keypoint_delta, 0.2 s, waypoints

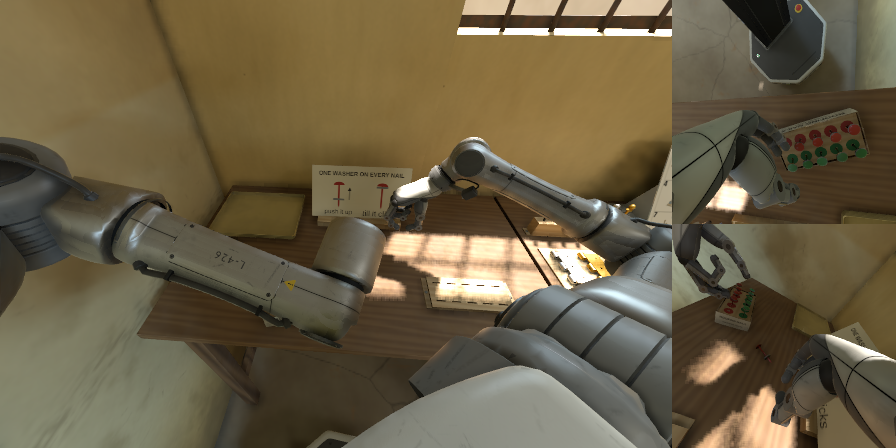R 176 469 481, -2 99 -11, -98 0 19, 5, tips 17 36 122, 19 66 124, 7 47 80, -11 44 71. L -24 443 308, -33 54 77, -38 -83 42, 50, tips 13 -18 134, 25 -84 136, 7 -84 136, -11 -43 71. Base. Head -34 43. Camera 1386, 0 68 73, 100 0 0

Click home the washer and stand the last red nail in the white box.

R500500500504500499495500501t500500500m500500500r500500500 L524499525457499474488505491t499504500i500497499m500497499r500500500 B500500500
